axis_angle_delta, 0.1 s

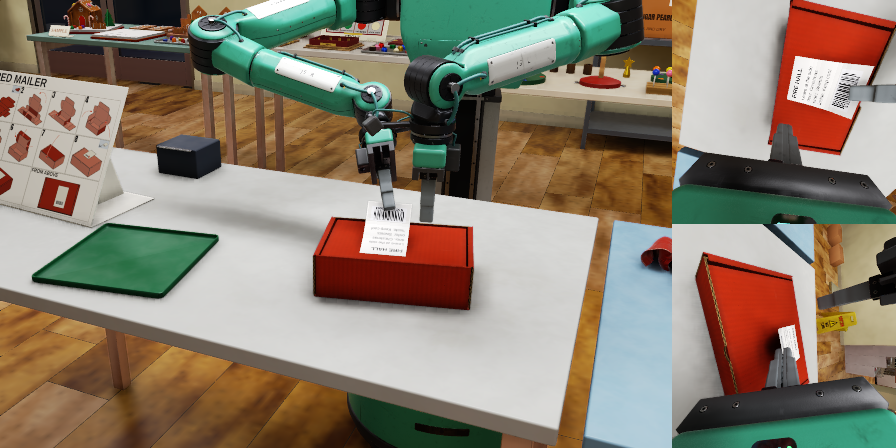R 618 -126 130, 72 24 -65, 67 0 74, 0. L 713 -57 156, 0 0 -100, -100 -1 0, 0. Base. Camera 1733 -21 567, -91 -16 -39, -18 98 0

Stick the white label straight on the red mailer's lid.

right position: -0.5 0.0 -1.3; gripper: 0.0
left position: -0.9 -2.6 -2.0; rotation: -0.12 -0.98 -0.18 0.1
base: 0.0 0.0 0.0
